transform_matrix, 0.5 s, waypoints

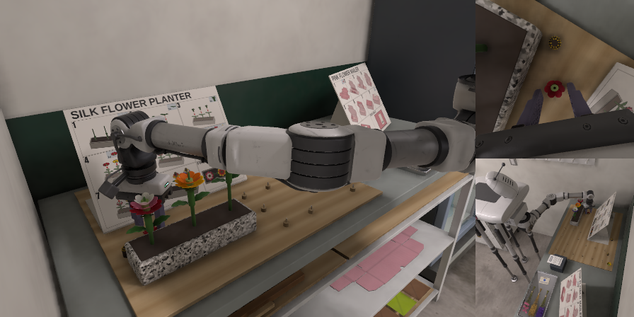R 664 508 37, 0 0 -100, 76 65 -1, 43. Base. Camera 73 671 443, 75 -52 -40, -58 -81 -4
matrix: -0.650 0.760 -0.004 0.664 0.760 0.650 -0.003 0.508 0.001 -0.005 -1.000 0.037; gripper: 0.043
base: 0.000 0.000 0.000

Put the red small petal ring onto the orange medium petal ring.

matrix: -0.650 0.760 -0.003 0.664 0.760 0.650 -0.002 0.508 0.001 -0.004 -1.000 0.029; gripper: 0.040
